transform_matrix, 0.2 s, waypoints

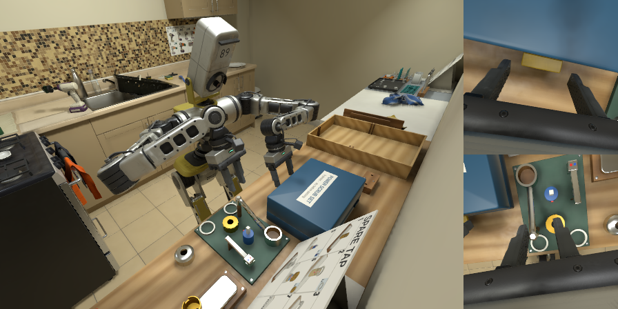R 426 -169 198, 34 5 -94, 14 -99 0, 35. L 424 71 78, 34 3 -94, 9 -100 0, 82. Base. Camera 810 -479 622, -66 52 -55, 65 76 -6
right matrix: 0.930 0.140 0.340 0.426 0.132 -0.990 0.048 -0.169 0.344 0.000 -0.939 0.198; gripper: 0.035
left matrix: 0.936 0.087 0.342 0.424 0.082 -0.996 0.031 0.071 0.344 -0.001 -0.939 0.078; gripper: 0.082
base: 0.000 0.000 0.000

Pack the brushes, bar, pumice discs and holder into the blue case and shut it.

right matrix: 0.930 0.140 0.341 0.426 0.132 -0.990 0.048 -0.169 0.344 0.000 -0.939 0.199
left matrix: 0.936 0.088 0.342 0.404 0.081 -0.996 0.034 0.069 0.344 -0.004 -0.939 0.109
